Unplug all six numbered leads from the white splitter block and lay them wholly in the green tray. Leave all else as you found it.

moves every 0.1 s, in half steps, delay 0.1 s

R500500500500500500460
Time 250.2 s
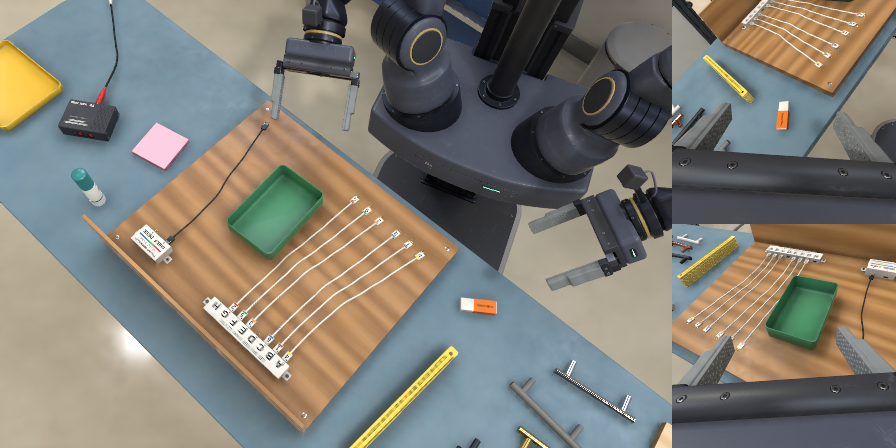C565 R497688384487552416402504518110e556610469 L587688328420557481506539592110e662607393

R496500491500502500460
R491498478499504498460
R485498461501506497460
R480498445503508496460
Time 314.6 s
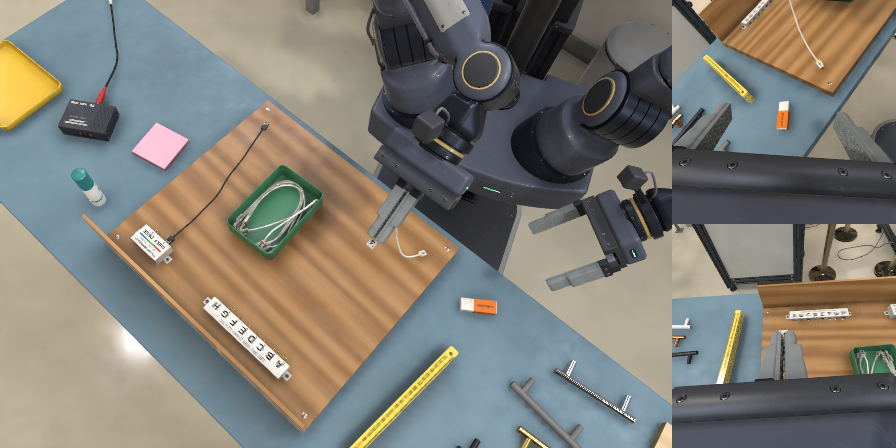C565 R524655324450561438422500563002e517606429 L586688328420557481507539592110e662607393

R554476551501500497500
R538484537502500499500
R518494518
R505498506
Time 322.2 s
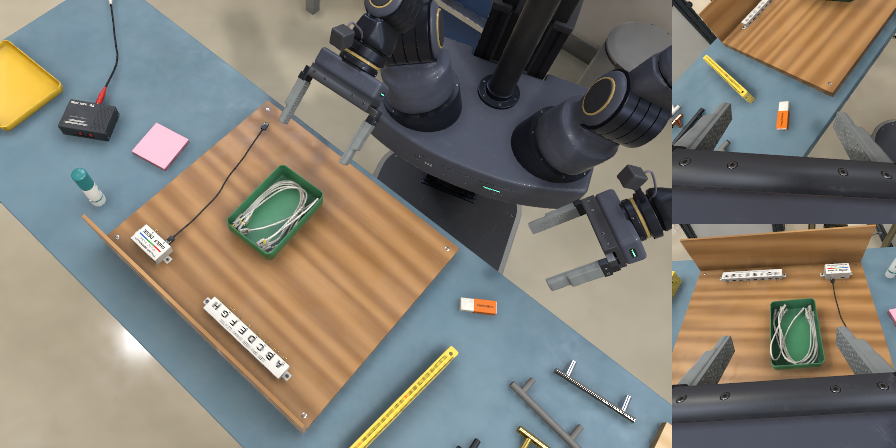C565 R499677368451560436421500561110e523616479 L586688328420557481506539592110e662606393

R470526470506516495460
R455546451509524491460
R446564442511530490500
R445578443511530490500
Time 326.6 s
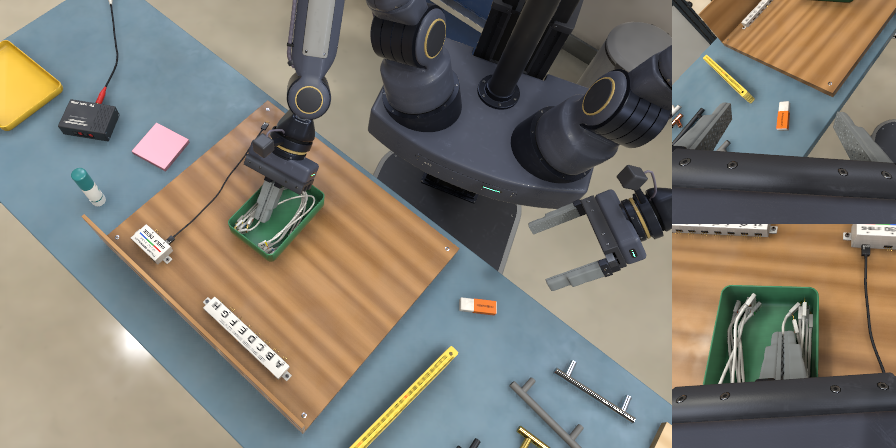C565 R477713352466573441413500549001e506609435 L586688328420557481507539592110e662606393

hold
R501498502499500498510
R501498502499500498509
R500498500498500501500
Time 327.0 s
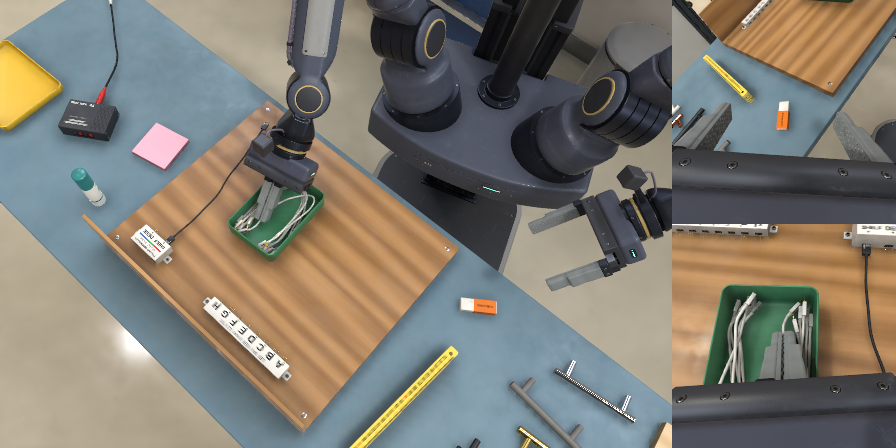C565 R477713352467573441413500549001e506609435 L586688328420557481507539592110e662606393

hold
R501500502
R501486502
R499466503
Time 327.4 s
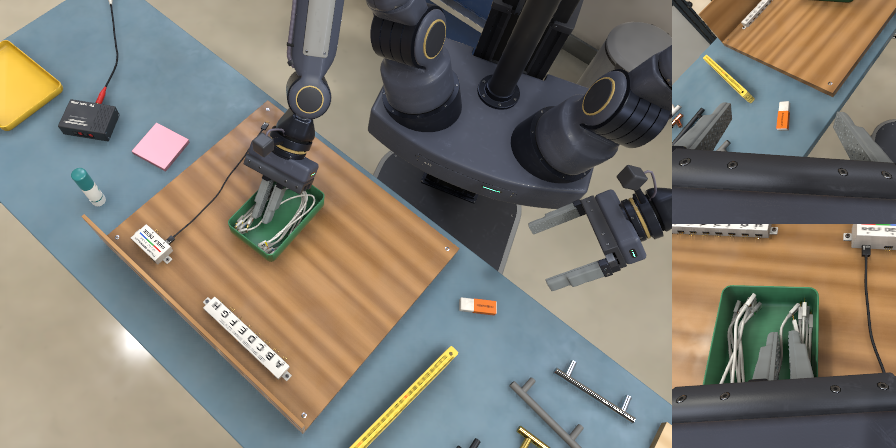C565 R477713352466573441413500550010e507609436 L586688328420557481507539592110e662606393

R503448505
R506440508498502501500
R508440512
R512436523496504502540
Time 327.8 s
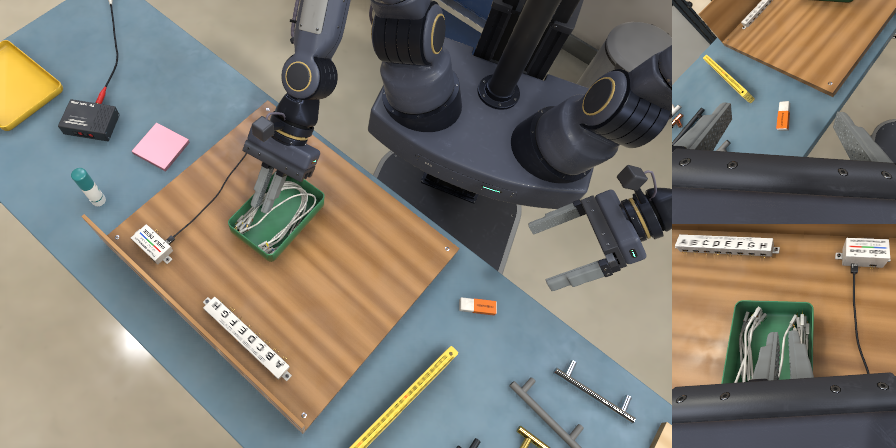C565 R478701354465572440414500551010e514607445 L586688328420557481507539592110e662606393

R521428539493506504540
R529424555490510507540
R536426563488512508540
R535436561488512508540
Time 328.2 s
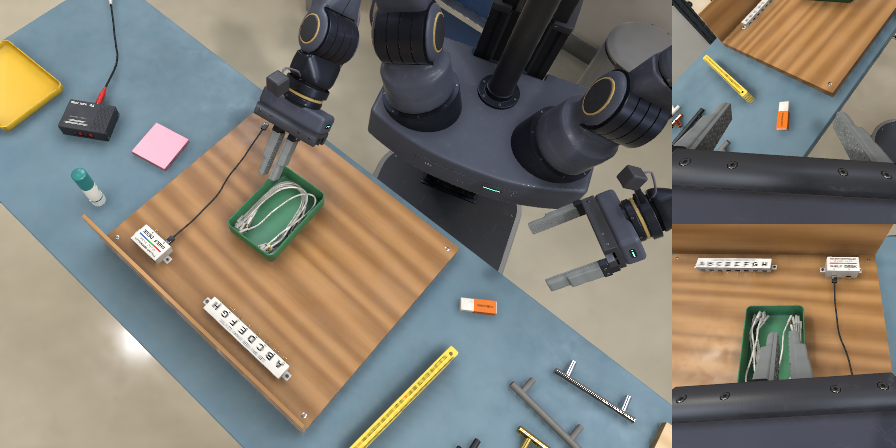C565 R483686364458567438417500556022e522610467 L586688328420557481507539592110e662606393

R530448556490510507540
R526462547492508506540
R519476533494506505540
R510488520497504504540
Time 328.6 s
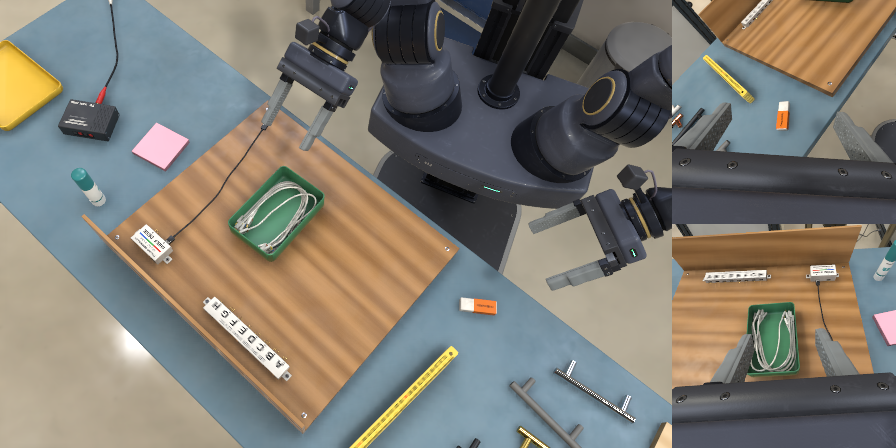C565 R489677374452560437420500561080e529617484 L587688328420557481507539592110e662606393

R504496507498502501530
R501498502
hold
hold
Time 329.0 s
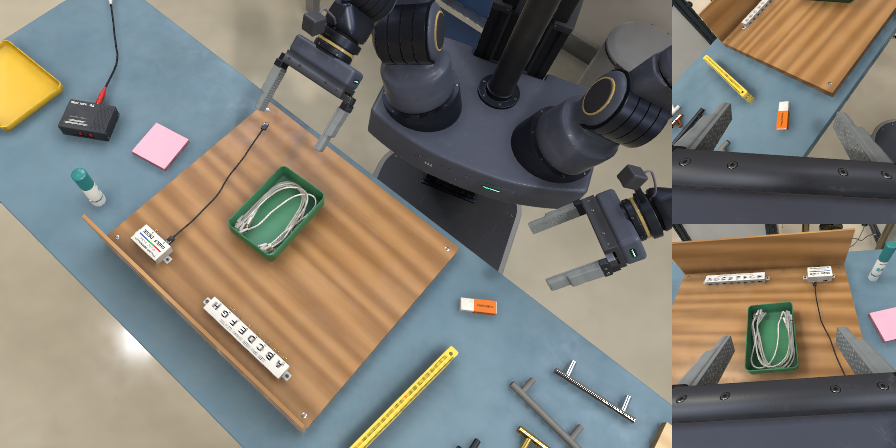C565 R489677374451560437421500561110e530618485 L586688328420557481507539592110e662606393

hold
hold
hold
hold
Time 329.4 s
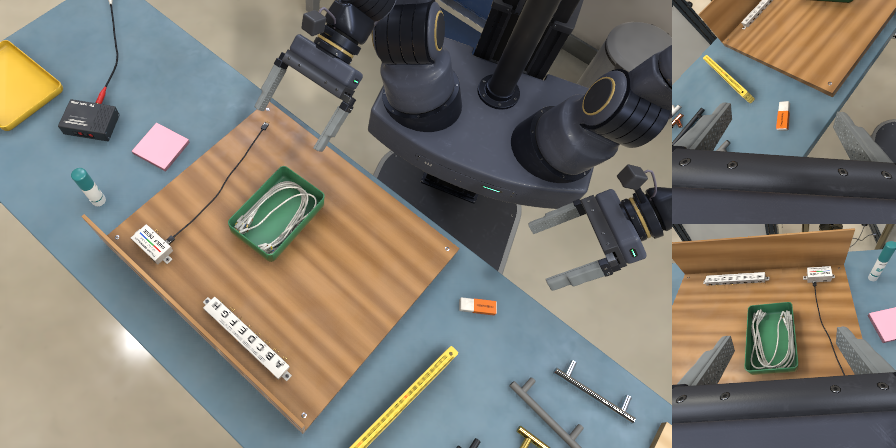C565 R489677374451560437421500561110e530618485 L586688328420557481506539592110e662606393

hold
hold
hold
hold
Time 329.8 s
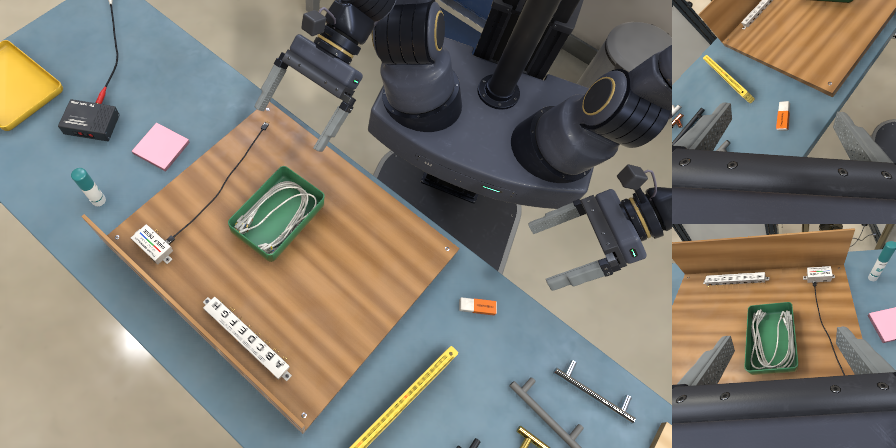C565 R489677374451560437421500561110e529618485 L586688328420557481506539592110e662606393

hold
hold
hold
hold
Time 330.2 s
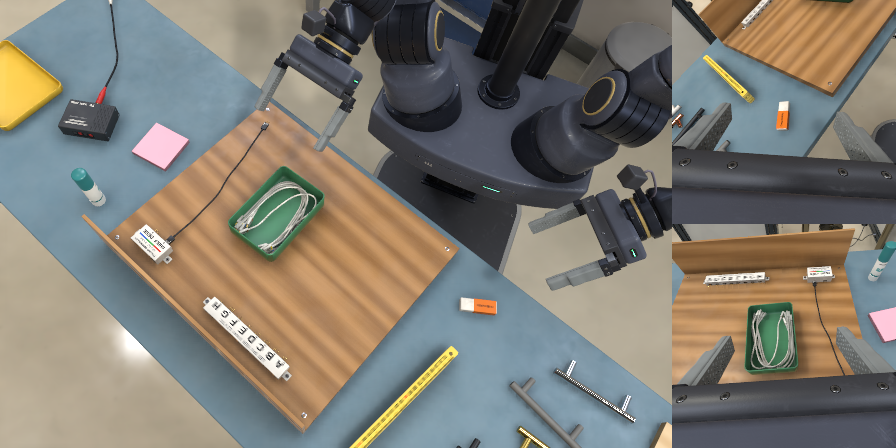C565 R489677374451560437421500561110e529618485 L586688328420557481506539592110e662606393

hold
hold
hold
hold
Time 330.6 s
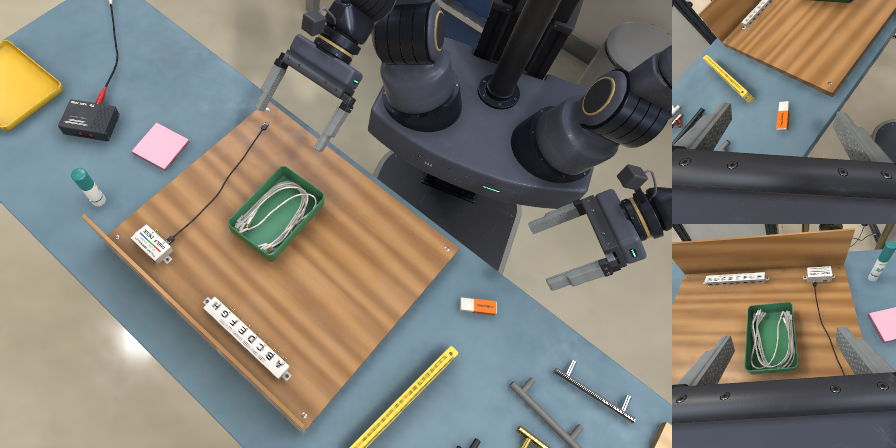C565 R489677374451560437421500561110e529618485 L586688328420557481506539592110e662606393

hold
hold
hold
hold
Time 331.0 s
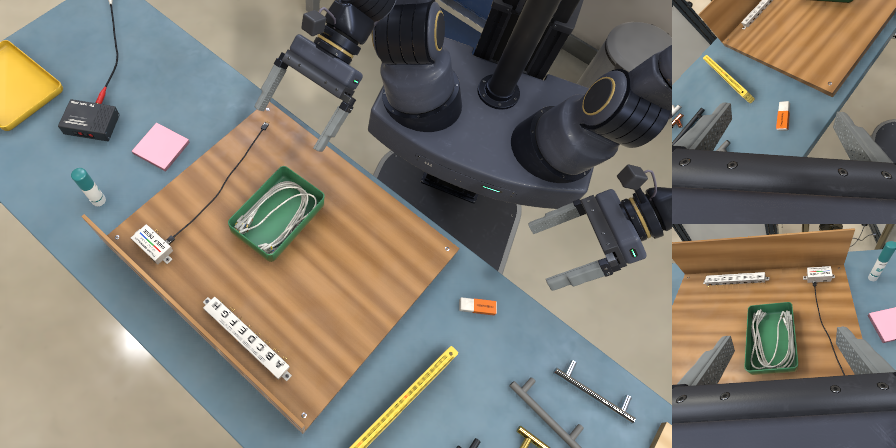C565 R489677374451560437421500561110e529618485 L586688328420557481506539592110e662606393

done
